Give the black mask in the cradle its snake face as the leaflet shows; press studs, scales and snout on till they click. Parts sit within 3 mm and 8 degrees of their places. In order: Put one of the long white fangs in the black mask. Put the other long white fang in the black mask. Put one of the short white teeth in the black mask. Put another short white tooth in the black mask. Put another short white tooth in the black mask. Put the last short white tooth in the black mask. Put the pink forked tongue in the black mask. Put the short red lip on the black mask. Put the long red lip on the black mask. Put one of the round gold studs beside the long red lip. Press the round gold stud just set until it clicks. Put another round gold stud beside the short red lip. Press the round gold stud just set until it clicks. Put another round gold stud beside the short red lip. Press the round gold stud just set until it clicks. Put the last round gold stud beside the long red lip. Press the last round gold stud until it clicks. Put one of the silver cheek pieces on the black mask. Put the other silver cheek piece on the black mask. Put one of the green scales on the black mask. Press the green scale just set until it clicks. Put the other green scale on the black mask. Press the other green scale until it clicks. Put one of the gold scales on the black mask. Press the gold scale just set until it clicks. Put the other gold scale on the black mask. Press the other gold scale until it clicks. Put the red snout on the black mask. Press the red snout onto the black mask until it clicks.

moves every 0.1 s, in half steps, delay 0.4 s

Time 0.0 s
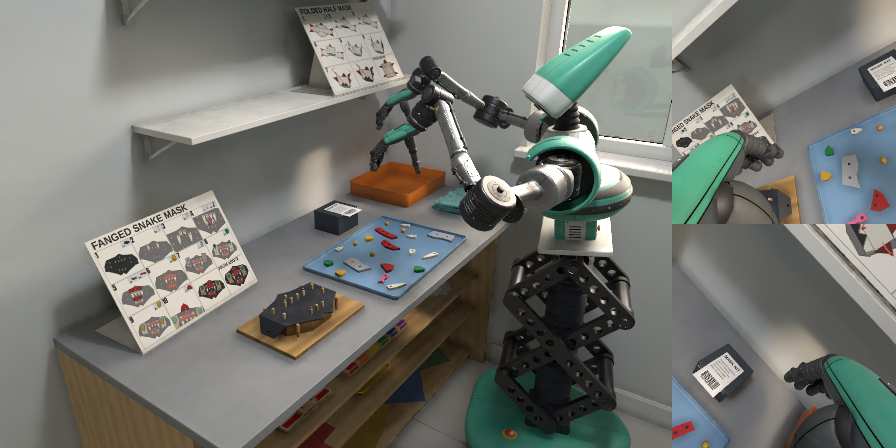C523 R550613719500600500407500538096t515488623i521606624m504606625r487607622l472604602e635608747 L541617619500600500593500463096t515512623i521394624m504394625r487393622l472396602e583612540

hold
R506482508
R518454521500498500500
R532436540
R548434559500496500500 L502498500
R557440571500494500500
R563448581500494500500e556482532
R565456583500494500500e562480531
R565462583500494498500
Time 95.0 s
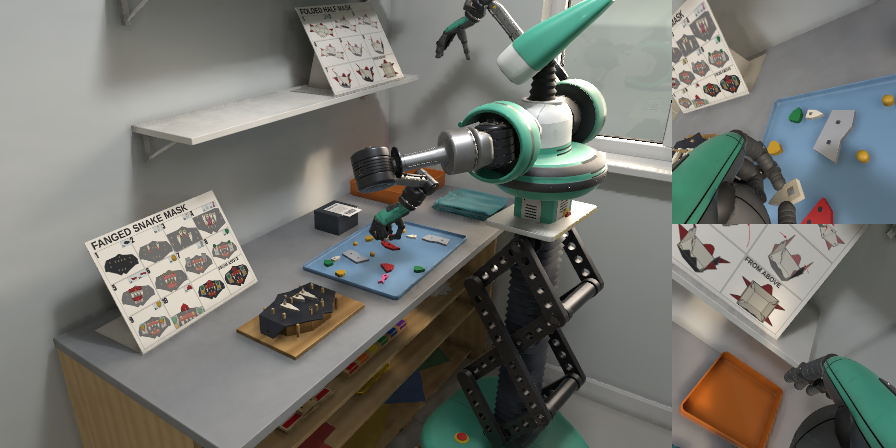C523 R604562766500600500421500562096t515488623i521606624m504606625r487607622l472604602e677575732 L535681636499600501600501506004t518467606i518440608m507455563r490457556l478458551e523601567

L426500421500468502500
L428500421500468502500
L428500421500468500500
L426500421500468500500
L426498421500468502500
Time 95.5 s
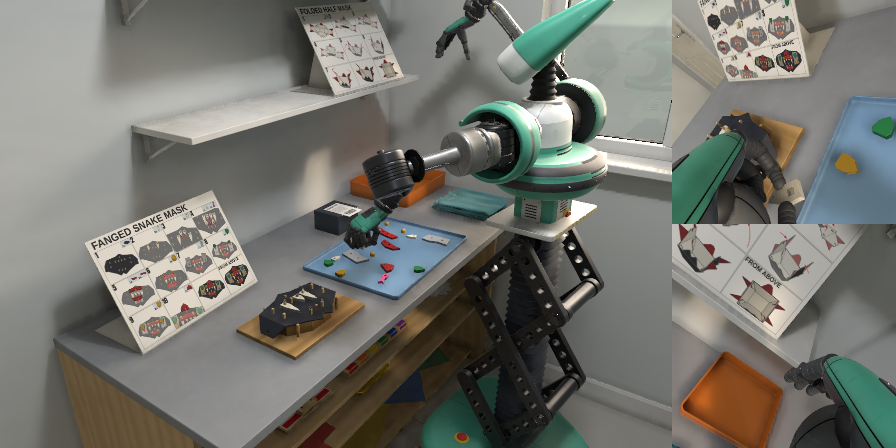C523 R604562766500600500421500562096t515488623i521606624m504606625r487607622l472604602e677575732 L515677615498600500594501535004t518467606i518440608m507455563r490457556l478458551e531597545

L428498421501468502500
L428500421501468502500
L426502421500468502500
L428504423500468502500
L433516429500472500500t500494497i501507496
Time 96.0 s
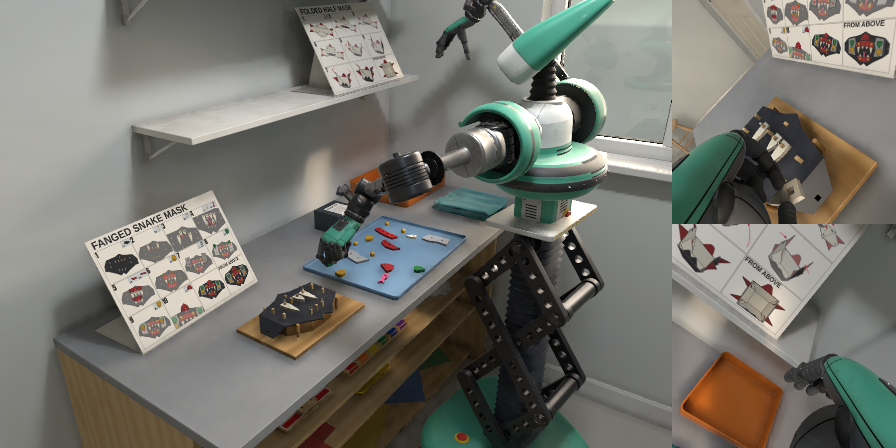C523 R604562766500600500421500562096t515488623i521606624m504606625r487607622l472604602e677575732 L496677593498600500579502561005t518467606i518440608m507455563r490457556l478458551e538594534

L443530439500476500500t500492497
L466540463500486502500t501491496i502509495
L489544487500494502500t501490496
L500530500t501489495i502511494
Lt501491496i502509495
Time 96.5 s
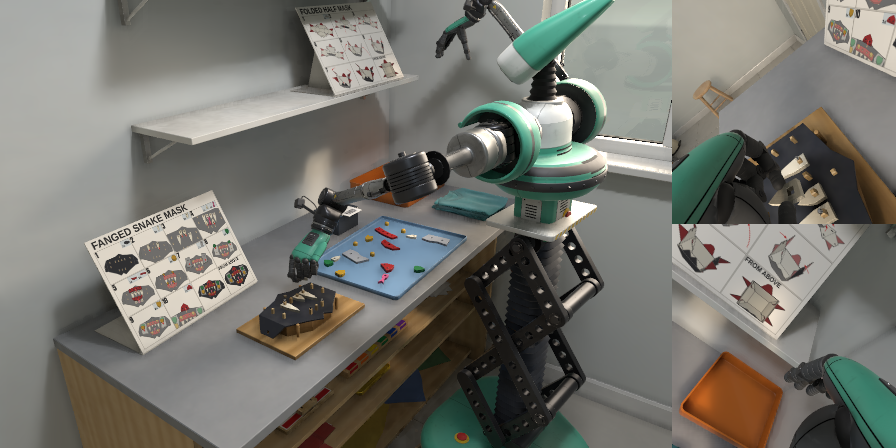C523 R604562766500600500421500562096t515488623i521606624m504606625r487607622l472604602e677575732 L476679573497600500559502581004t518467606i518440608m507455563r490457556l478458551e540594532

L502500500t501494497i501506497
Lt501496498i501505498
hold
L500508500
L502516500498498501500i501505497
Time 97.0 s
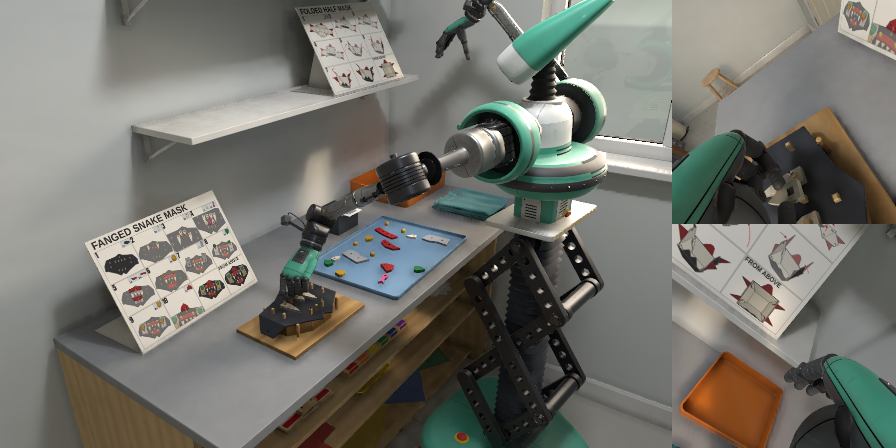C523 R604562766500600500421500562096t515488623i521606624m504606625r487607622l472604602e677575732 L472687568497600499553502585004t518467606i518440608m507455563r490457556l478458551e537596536

L502516500
L500510500
L500504500498500500500
hold
L500500500
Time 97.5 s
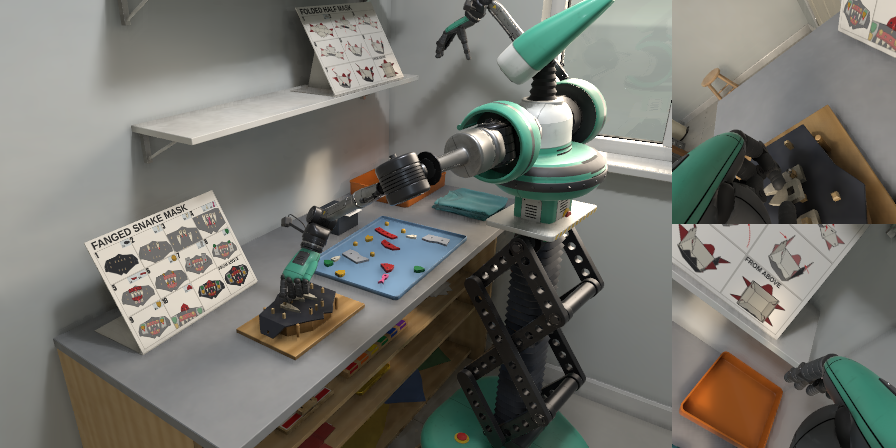C523 R604562766500600500421500562096t515488623i521606624m504606625r487607622l472604602e677575732 L472689568496600499553503585005t518467606i518440608m507455563r490457556l478458551e536596537

hold
Lt500497499i501504498
L500498500t500499500i500501500
Lt500501500i500499500
Lt500502500i500499500
Lt500502500i500498499
